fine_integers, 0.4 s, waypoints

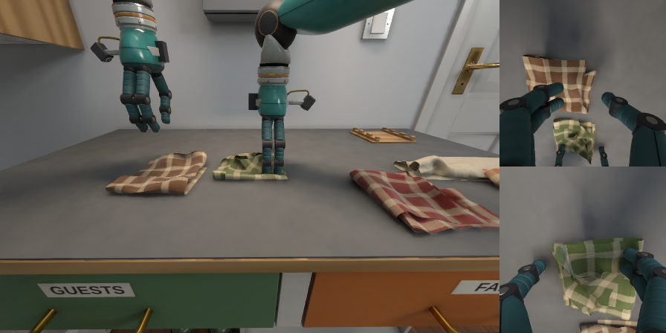R 565 -43 196, 0 1 -100, -100 -1 0, 104, tips 0 -60 145, 12 62 146, -12 59 146. L 560 188 278, 1 0 -100, 100 -3 1, 52, tips 0 35 146, 12 -34 147, -12 -34 146. Base. Head 0 25. Camera 191 0 345, 91 0 -42, 0 -100 0
56496,-4250,19564,-22255,22094,88,10354,0,-5989,14536,1151,6199,14597,-1152,5950,14634,56023,18825,27808,22493,21885,134,5150,0,3486,14567,1151,-3373,14663,-1152,-3375,14640,0,0,0,3,4356

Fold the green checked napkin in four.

56497,-4270,21246,-22248,22084,74,8318,0,-5030,14595,1151,5097,14704,-1151,5012,14688,56038,18814,27811,22513,21868,129,5203,0,3491,14571,1151,-3359,14667,-1152,-3383,14643,3,8,0,10,4352
